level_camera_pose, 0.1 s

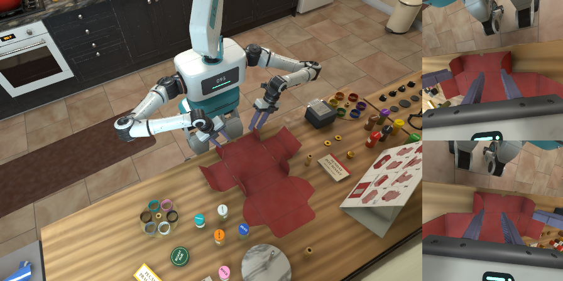R -17 1058 793, 38 91 19, 81 -42 41, 44. L 146 1058 876, -37 91 -20, 81 42 41, 44. Base. Camera 1166, -6 80 60, 100 7 0
R496764448538591519581458541044 L537765469463591480581542541044 B500500500

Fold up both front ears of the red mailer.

R491761446531594516583465543044 L542762472469594484584534543044
